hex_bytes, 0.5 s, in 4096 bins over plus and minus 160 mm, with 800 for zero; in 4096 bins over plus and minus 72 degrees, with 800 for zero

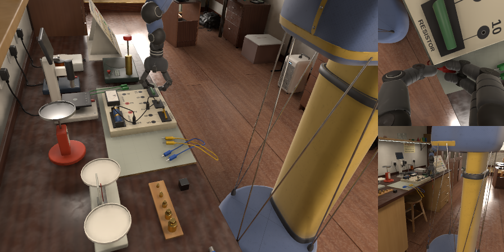R -107 656 1174, -1 100 -1, -100 -1 7, 15, tips 0 -19 158, 15 18 160, -15 18 160. Base. Camera 1431, 5 59 81, 100 -9 0

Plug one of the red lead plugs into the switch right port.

627805803800800800E52800800812800800800800800800800800800
